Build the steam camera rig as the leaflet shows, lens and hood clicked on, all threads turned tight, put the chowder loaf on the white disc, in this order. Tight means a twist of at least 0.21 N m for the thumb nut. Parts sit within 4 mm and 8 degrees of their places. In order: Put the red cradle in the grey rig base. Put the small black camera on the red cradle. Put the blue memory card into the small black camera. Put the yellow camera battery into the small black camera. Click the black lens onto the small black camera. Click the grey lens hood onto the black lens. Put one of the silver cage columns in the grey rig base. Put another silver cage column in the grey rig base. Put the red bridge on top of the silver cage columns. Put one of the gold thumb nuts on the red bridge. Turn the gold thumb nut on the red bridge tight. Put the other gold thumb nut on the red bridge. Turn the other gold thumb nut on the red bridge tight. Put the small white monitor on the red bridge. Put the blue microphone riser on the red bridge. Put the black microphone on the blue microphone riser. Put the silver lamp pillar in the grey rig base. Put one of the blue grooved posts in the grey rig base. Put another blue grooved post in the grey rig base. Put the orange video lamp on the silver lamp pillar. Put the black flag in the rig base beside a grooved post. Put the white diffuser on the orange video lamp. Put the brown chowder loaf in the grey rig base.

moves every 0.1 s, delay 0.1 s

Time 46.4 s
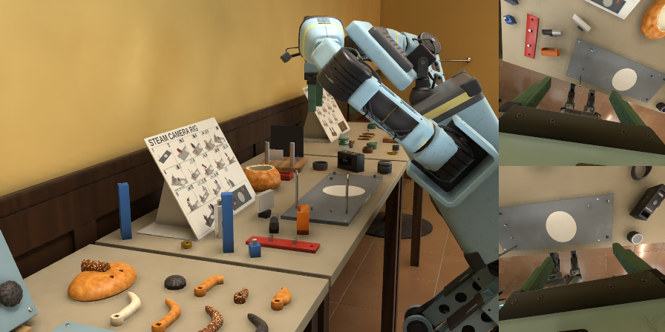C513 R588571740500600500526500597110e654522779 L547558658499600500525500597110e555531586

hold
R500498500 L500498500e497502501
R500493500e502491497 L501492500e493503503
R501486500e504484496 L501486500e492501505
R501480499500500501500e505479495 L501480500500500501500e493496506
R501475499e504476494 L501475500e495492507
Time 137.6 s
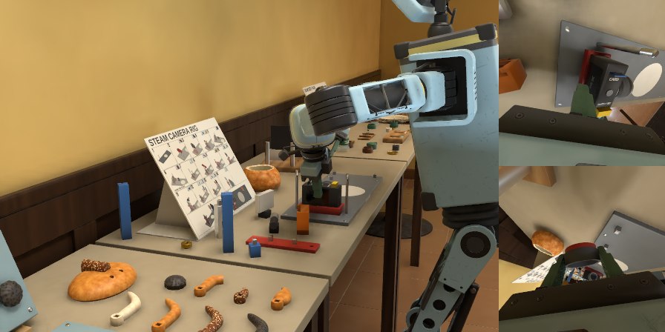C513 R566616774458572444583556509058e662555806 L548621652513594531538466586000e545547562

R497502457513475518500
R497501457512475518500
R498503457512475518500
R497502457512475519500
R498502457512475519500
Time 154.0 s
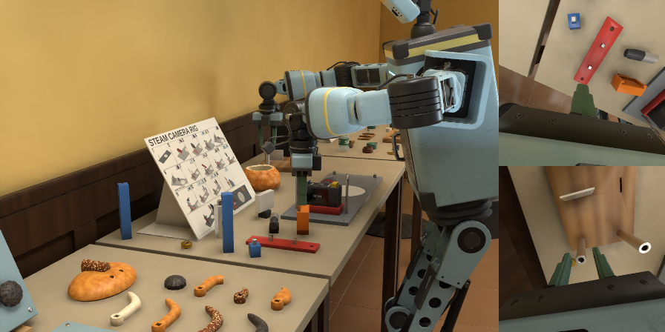C513 R517616811501600501598500478040e592547803 L531608590500600500510500600000e582540533

hold
hold
R500500500500500500460
hold
hold
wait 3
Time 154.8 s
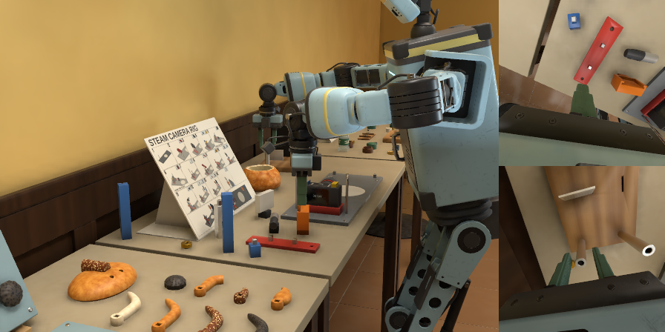C513 R517617811500600501598500478026e592547803 L531608590500600500510500600000e582540533

hold
hold
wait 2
R500495500
R500489500e501492501
R500479500
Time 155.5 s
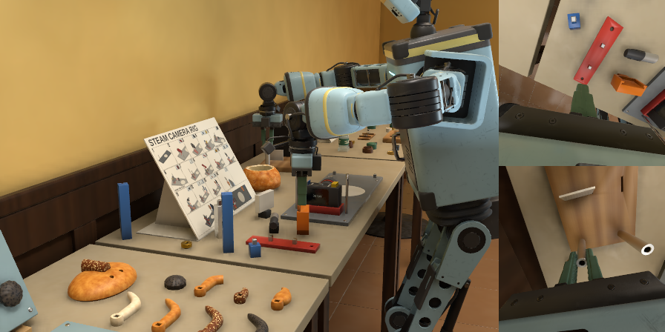C513 R517615811500600501598500478017e592546803 L531608590500600500510500600000e582540533

R500471499
R501469494500499500500
R503472487500496500500
R504479472500491500500
R505486456500487500500
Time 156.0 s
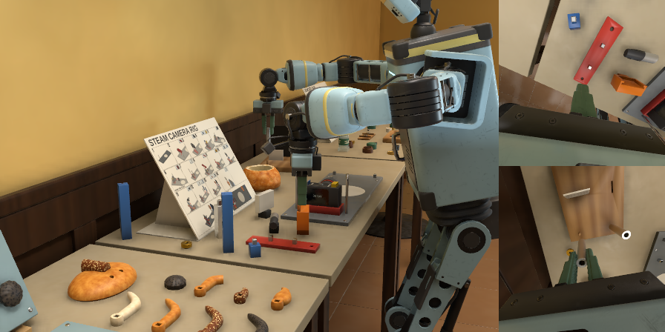C513 R517600804500600501599501485017e594541805 L531608590500600500510500600000e582540533

R507490447500485499500e501493500
R507490443500484500500e497492498
R507490441500483500500e493494496
R508491441499483499500e489496494
R507490441499483499500e485496491
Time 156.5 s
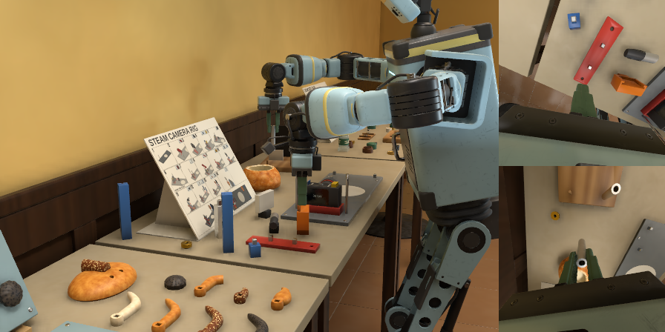C513 R521595774500600501599500515017e592537803 L532608590500600500510500600000e582540533

R507489441500483500500e482495488
R507489441500483500500e479494485
R508491442499484500500e477495483
R507491442499484500500e475495480
R507490442500483500500e473494475
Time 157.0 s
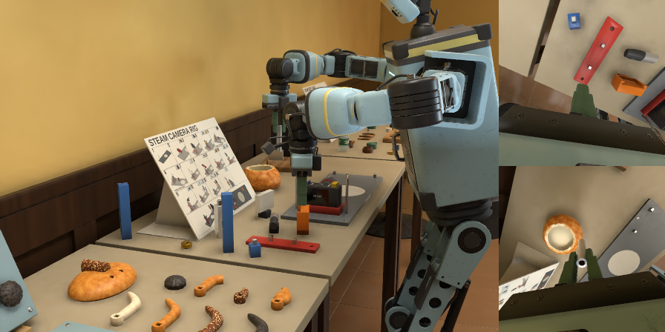C513 R525590741499600500589500545017e580535795 L532608590500600500510500600000e582540533

R507490441500483500500e472493472
R507490441500483500500e472493469
R507491442500483499500e472495465
R507489441499483500500e474493462
R508491441499483500500e476493459
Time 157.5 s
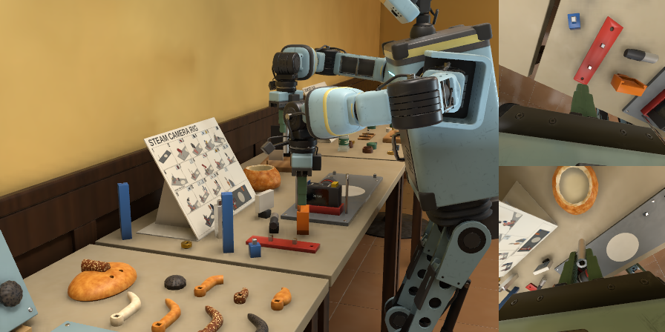C513 R529584712500600501572500570017e568532781 L531608590499600500510500600000e582540533

R507491442500483500500e477494457
R507490443500484500500e480493454
R507492446500485500500
R505490453499486500500
R504494463499489500500
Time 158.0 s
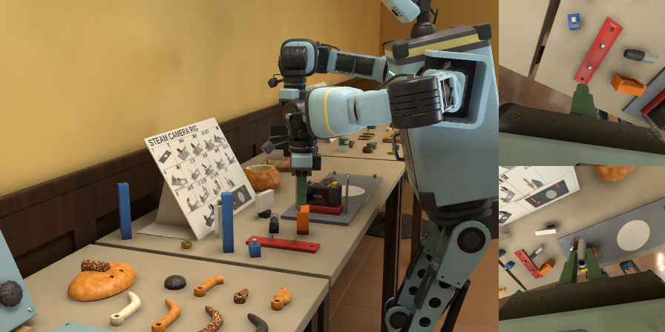C513 R533579679500600501545500589017e556528752 L531608590500600500510500600000e582540533

R503496475500493500500
R502497485500496500500
R501499494
hold
R500500500
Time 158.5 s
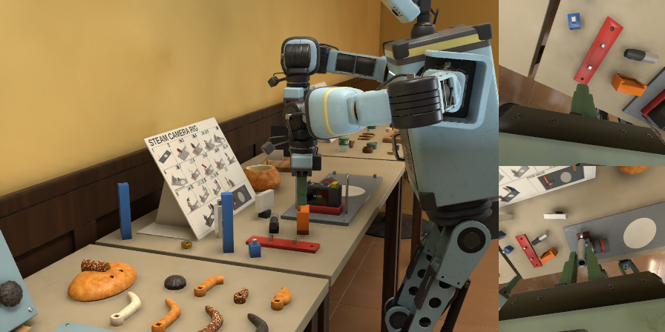C513 R534578671500600500539500592017e554527745 L532608590500600500510500600000e582540533

hold
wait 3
R500505500
R500511500
R499518500
R499522500
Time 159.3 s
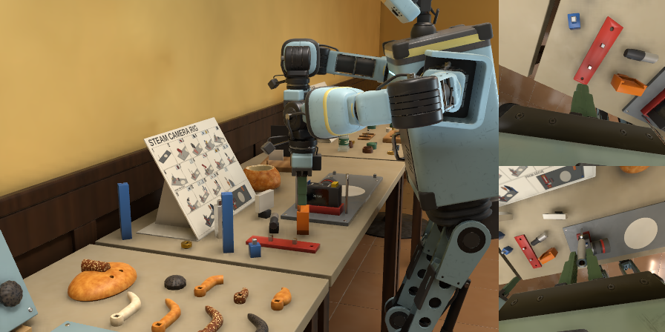C513 R534580671500600500539500592017e554529745 L532608590500600500510500600000e582540533

R500519500
R500512500
R500508500e500501500
R500508500
R500506500
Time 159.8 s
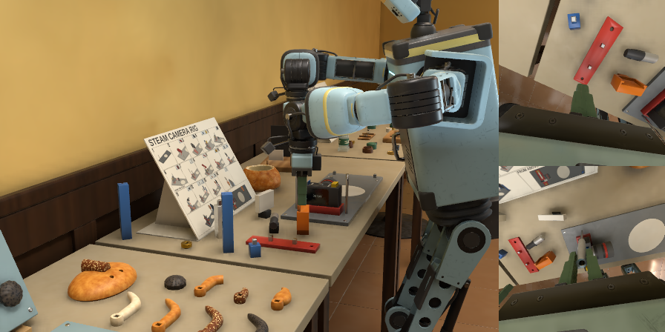C513 R533589671500600500539500592017e554533745 L531608590500600500510500600000e582540533

R500505500
hold
hold
hold
R500505500
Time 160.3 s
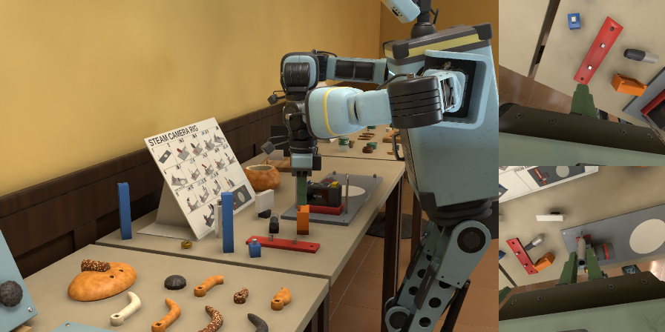C513 R533591671500600500539500592017e554534745 L531608590500600500510500600000e582540533

R500511500
R500519500
R500526500
R500531499
R500531500
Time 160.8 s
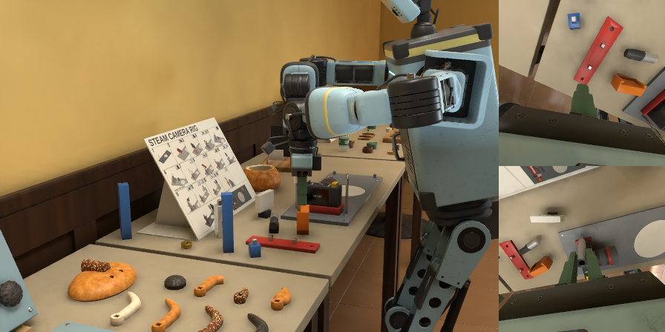C513 R533603671500600501539499592017e553540745 L531608590500600500510500600000e582540533

R500531500e500514499
R500529500e500513499
R500524500e500512499
R500517500
R500511500
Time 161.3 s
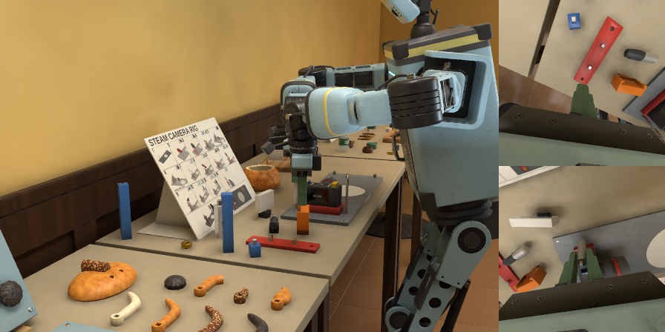C513 R533617671500600501539500592017e553547744 L531608590500600500510500600000e582540533

R500508500
R500505500
R500504499
hold
hold
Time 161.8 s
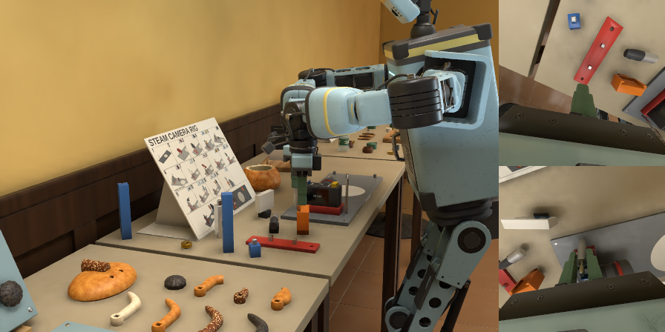C513 R533619671500600501539499592017e553549743 L532608590500600500510500600000e582540533

hold
R500501500
R499500500500499500512
hold
hold
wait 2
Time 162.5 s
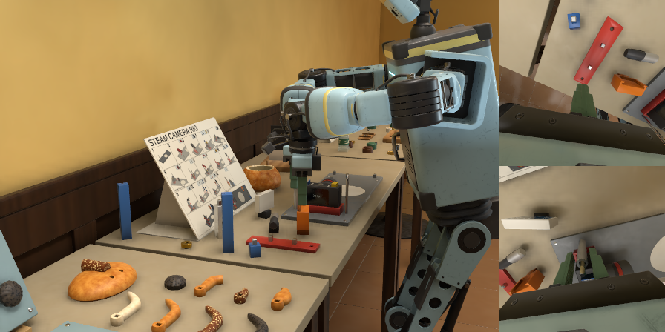C513 R533619671500600501538499593029e553549743 L531608590500600500510500600000e582540533

hold
R500495500
R500489501
R500479501
R501470501
R501463503
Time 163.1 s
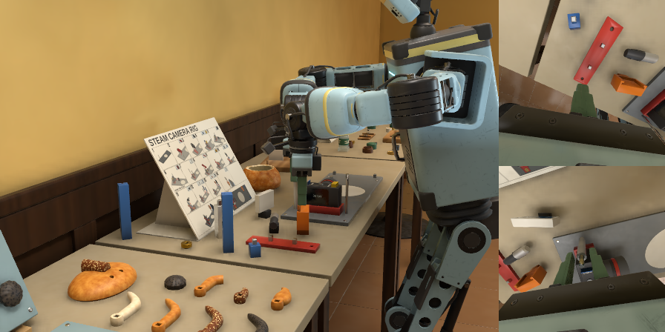C513 R533610671500600501538499593029e553545744 L531608590500600500510500600000e582540533

R501462509500498500511e502476510
R501470524500494500500
R502480539500490500500
R503492552501487500500
R503497557501485500500
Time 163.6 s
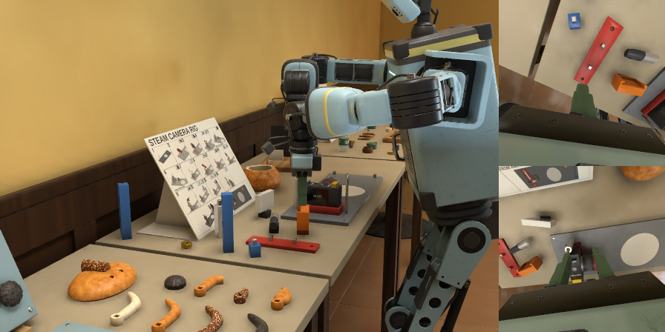C513 R534597684499600500528500596040e556537755 L532608590500600500510500600000e582540533

R503501558500485500500e524498551
R504502559500485500500
R504502559501485500500
R503502559501485500500
R503502559501485500500
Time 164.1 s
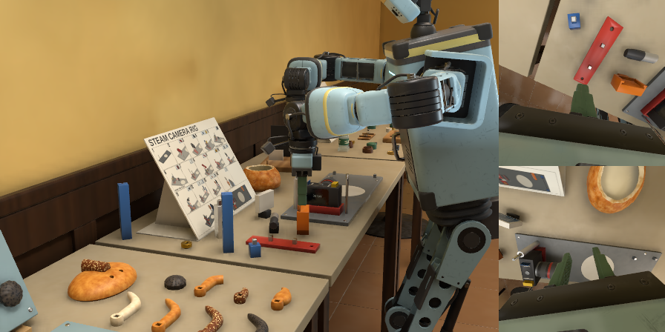C513 R536597720499600500496500600040e573537787 L532608590500600500510500600000e582540533

R503502559501485499500e538500537
R503502558500485499500e538499532
R503501558500485500500e540500529
R504501558501485500500
R503502559501485500500
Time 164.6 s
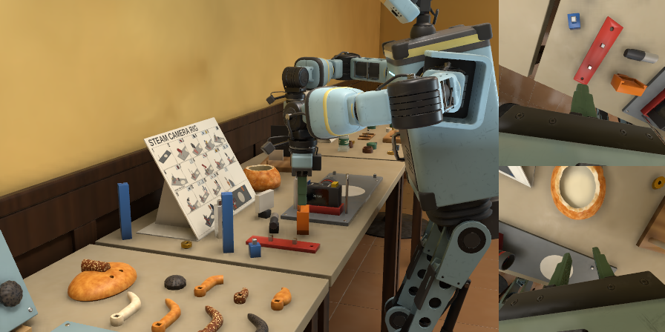C513 R538598752499600500468500595040e594538805 L531608590499600500510500600000e582540533

R503503559501485500500
R503502559501485500500
R503501559501485500500
R503501558501485500500
R503502557500485500500e521498506
